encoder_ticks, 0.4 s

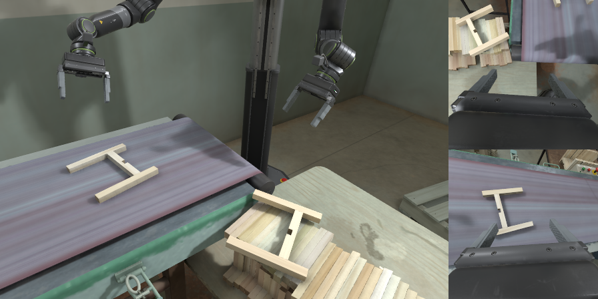R joints 16 41 64 -112 53 -73, 602 -490 441, 62 24 -75, 65 -69 31, 110. L joints 1 1 98 31 -72 130, 491 142 394, 43 -47 -77, -74 -67 -1, 110. Torso joints 945. Camera 1355 38 797, -83 -12 -54, -16 99 2
2232,2518,2777,775,2648,1220,110,2063,2064,3158,2399,1233,3527,110,945

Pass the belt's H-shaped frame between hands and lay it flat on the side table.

2334,2520,2668,813,2852,1174,110,2063,2064,3158,2399,1233,3527,110,945
